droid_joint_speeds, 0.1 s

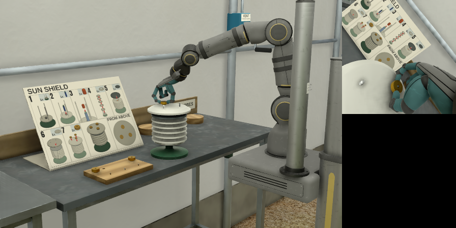R joints -17 3 12 109 -23 35 36, 466 197 1025, 1 0 -100, 99 15 1, 10, tips 12 24 90, 23 53 92, 6 38 52. Torso joints 516. Base. Camera -686 1350 1355, 68 -70 -22, -72 -70 0

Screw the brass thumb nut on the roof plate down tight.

[0.00, 0.00, 0.00, 0.00, 0.00, 0.00, 0.00, 1.00, 0.015, 0.005, -0.001, 0.006, -0.017, -0.014, 0.000, 0.000, 0.000, 0.000, 0.000, 0.000, 0.00]
